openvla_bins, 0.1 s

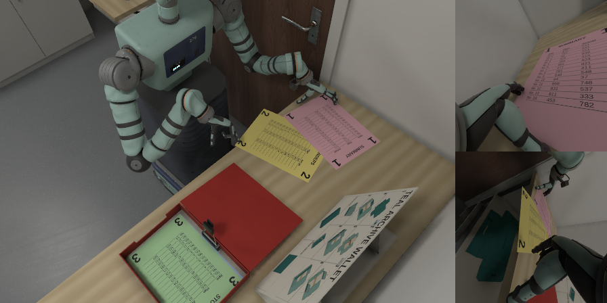R -7 -36 1244, 13 87 47, 99 -17 3, 57, tips 13 -8 104, 13 85 105, 5 37 62. L 349 -184 1369, 8 72 69, -99 -4 15, 81, tips 13 31 89, 18 -110 89, 3 -110 91. Base. Camera 1048, -7 -56 -83

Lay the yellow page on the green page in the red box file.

134 122 130 124 139 128 160 128 130 128 128 127 128 128 128 127 128 128 128 128 128 128 255 128 128 128 128 128 128 128 128 128 128 128 128
